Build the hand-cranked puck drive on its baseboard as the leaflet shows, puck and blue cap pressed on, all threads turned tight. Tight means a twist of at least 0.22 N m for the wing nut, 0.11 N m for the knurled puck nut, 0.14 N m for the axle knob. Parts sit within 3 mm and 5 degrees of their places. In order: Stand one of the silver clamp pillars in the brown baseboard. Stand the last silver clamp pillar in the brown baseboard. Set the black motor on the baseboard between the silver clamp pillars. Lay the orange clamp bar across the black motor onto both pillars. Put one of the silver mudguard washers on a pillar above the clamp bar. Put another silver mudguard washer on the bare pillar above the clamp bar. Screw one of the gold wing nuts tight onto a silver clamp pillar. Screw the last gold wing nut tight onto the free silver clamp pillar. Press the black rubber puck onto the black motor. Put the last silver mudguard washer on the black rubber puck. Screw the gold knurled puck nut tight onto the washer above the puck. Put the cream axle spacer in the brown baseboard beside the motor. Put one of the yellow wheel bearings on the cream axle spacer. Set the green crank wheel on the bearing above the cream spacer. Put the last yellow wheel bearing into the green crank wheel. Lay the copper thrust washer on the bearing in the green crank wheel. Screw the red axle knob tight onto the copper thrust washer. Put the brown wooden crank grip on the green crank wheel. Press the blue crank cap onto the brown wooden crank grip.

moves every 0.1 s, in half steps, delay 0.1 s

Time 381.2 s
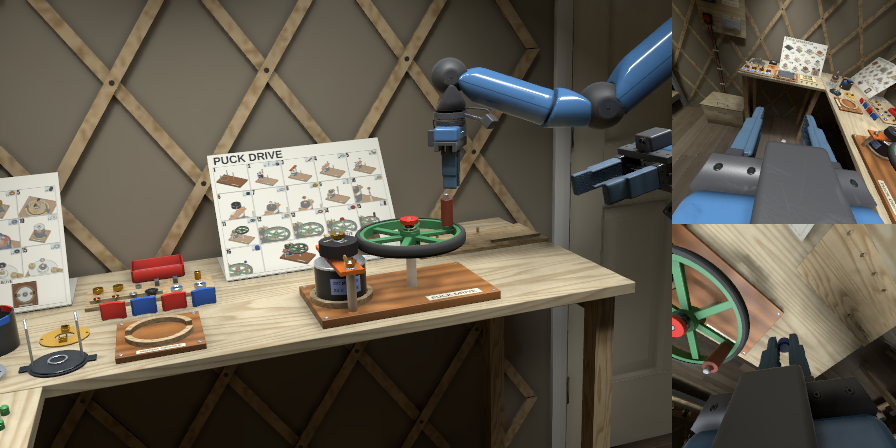C515 R555582623500600500537500593016e632542621 L580554480407520470469500595056e705573520

R479474405
R481478413
R486484436
R491488461
R495492479
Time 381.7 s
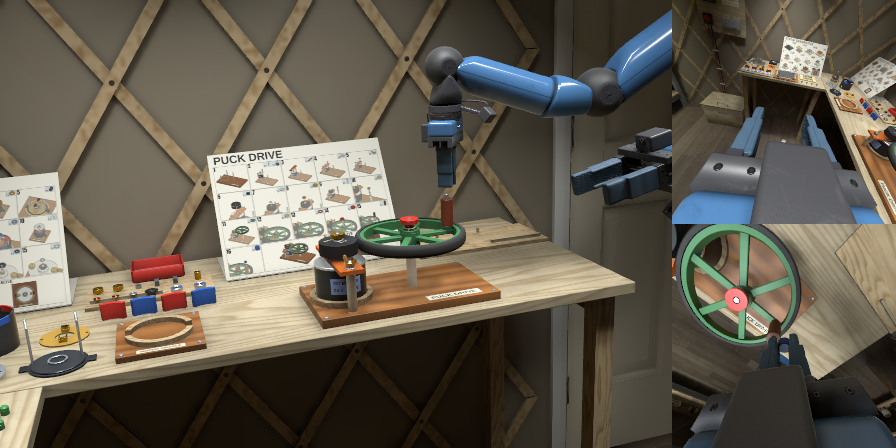C515 R550576601500600500537500593016e627535612 L580554480407520470470500595056e705573520

R497496490
hold
hold
hold
R501502498
R501506498
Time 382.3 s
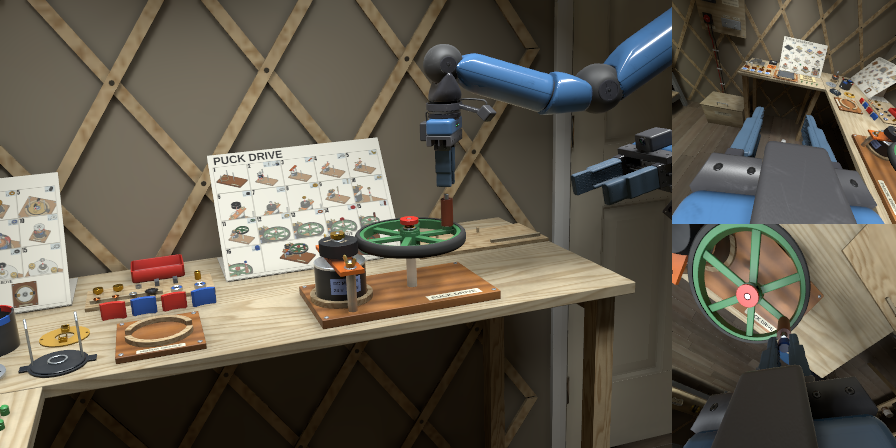C515 R549575599500600500537500593016e627534611 L580554480407520470470500595056e705573520

R502508501
R502508501
R500508500
R500510500
R501510498
